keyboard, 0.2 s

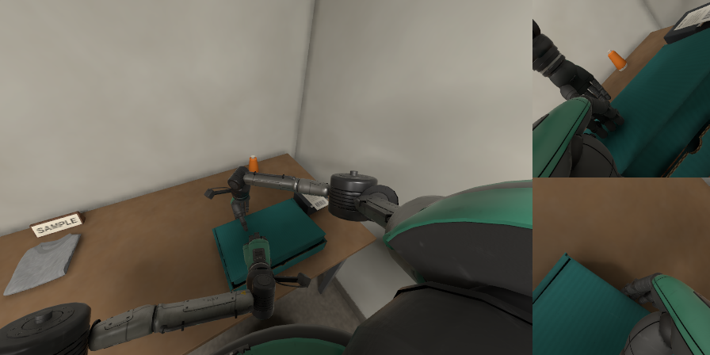R -96 600 409, 22 86 -47, -37 52 77, 96, tips 15 -12 123, 21 104 125, 4 106 125, -12 107 121, -27 103 103. L -16 592 276, -7 95 30, 11 31 -94, 77, tips 18 2 124, 21 -90 126, 4 -90 125, -12 -85 122, -26 -83 111. Base. Head -26 41. Camera 689, 0 66 75, 100 0 0

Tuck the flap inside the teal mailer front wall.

R> x9 middle 1 0 1 L> d1 f1 s2 x5 thumb 0 2 1 index 0 -2 1 middle 0 -2 1 ring 0 -3 1 little 0 -1 0
